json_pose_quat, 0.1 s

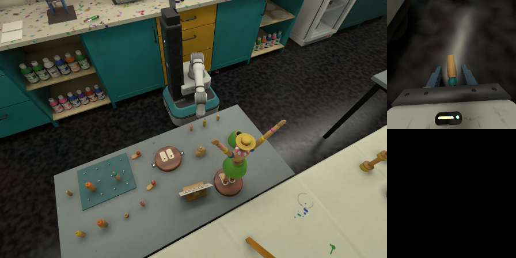R 29 -396 22, 57 24 -79, 39 -92 -1, 48. Base. Camera -549 -1325 1662, 23 52 -82, 92 -39 1
{"arm": {"position": [0.029, -0.396, 0.022], "rotation": [0.067, -0.927, -0.185, -0.319], "gripper": 0.048}, "base": [0.000, 0.000, 0.000]}

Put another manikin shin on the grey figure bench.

{"arm": {"position": [0.030, -0.396, 0.020]}}
